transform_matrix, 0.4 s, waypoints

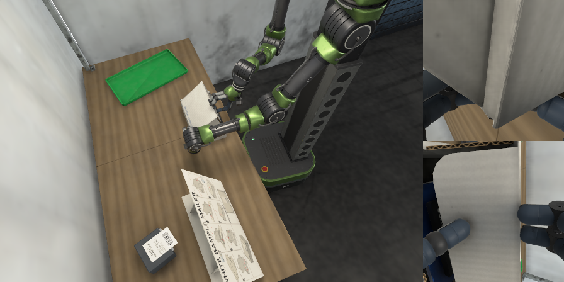R 487 85 157, 85 22 -48, 48 6 88, 40, tips 0 -29 129, 12 27 126, -12 30 130. L 632 121 44, 10 -81 -57, -8 57 -82, 13, tips 0 16 129, 12 -14 131, -12 -14 130. Base. Camera 625 822 1114, -8 -51 -86, -97 23 -5
right matrix: -0.221 0.479 0.850 0.487 0.974 0.062 0.219 0.085 0.052 0.876 -0.480 0.157; gripper: 0.040; thumb: 0.000 -0.029 0.129; index: 0.012 0.027 0.126; middle: -0.012 0.030 0.130
left matrix: -0.992 -0.076 0.102 0.632 -0.128 0.570 -0.812 0.121 0.004 -0.818 -0.575 0.044; gripper: 0.013; thumb: 0.000 0.016 0.129; index: 0.012 -0.014 0.131; middle: -0.012 -0.014 0.130
base: 0.000 0.000 0.000

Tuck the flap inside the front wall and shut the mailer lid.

right matrix: -0.220 0.322 0.921 0.485 0.974 0.025 0.224 0.082 0.049 0.946 -0.319 0.126; gripper: 0.033; thumb: 0.000 -0.024 0.127; index: 0.012 0.025 0.129; middle: -0.012 0.025 0.129
left matrix: -0.993 -0.074 0.097 0.630 -0.122 0.570 -0.813 0.121 0.005 -0.818 -0.575 0.042; thumb: 0.000 0.015 0.129; index: 0.012 -0.015 0.130
